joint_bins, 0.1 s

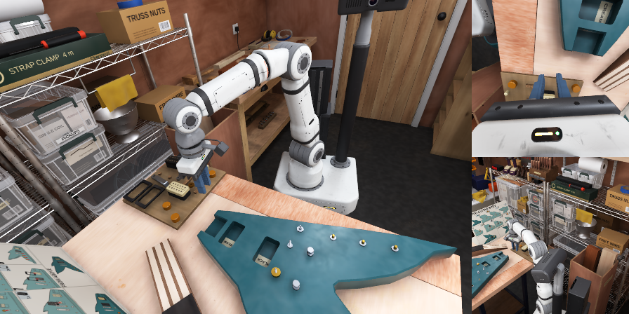R joints 32 10 88 1 82 59, 465 -251 95, 0 2 -100, 100 -1 0, 23. Torso joints 336. Base. Camera 877 42 561, -72 -32 -61, -31 94 -13

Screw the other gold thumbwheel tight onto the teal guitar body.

138 128 130 128 125 98 54 128 128 128 128
